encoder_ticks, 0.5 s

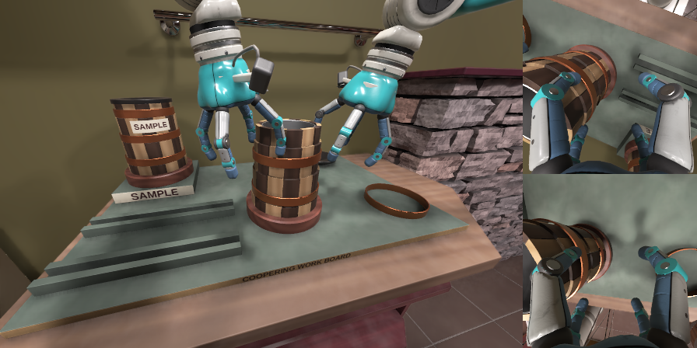R joints 74 90 -76 129 -92 62 24, 400 -314 154, 23 16 -96, -81 -52 -28, 101, tips 0 -58 124, 58 0 123, 0 57 123, -57 0 123. L joints 95 10 -74 74 -89 77 -134, 424 -126 163, 4 -20 -98, -80 58 -15, 103, tips 0 58 123, 58 0 123, 0 -58 123, -58 0 123. Torso joints 451. Base. Head -24 26. Camera 160 -38 256, 82 -37 -43, -41 -91 0
2893,3070,1183,3513,1005,2751,2321,101,0,-58,124,58,0,123,0,57,123,-57,0,123,3134,2157,1204,2885,1041,2923,525,103,0,58,123,58,0,123,0,-58,123,-58,0,123,451,0,0,2048,1770,2341

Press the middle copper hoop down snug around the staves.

2890,3069,1182,3513,1002,2749,2322,102,0,-58,124,57,0,123,0,58,123,-57,0,123,3135,2152,1204,2878,1041,2922,524,102,0,58,123,58,0,123,0,-57,124,-58,0,124,451,0,0,2048,1770,2341
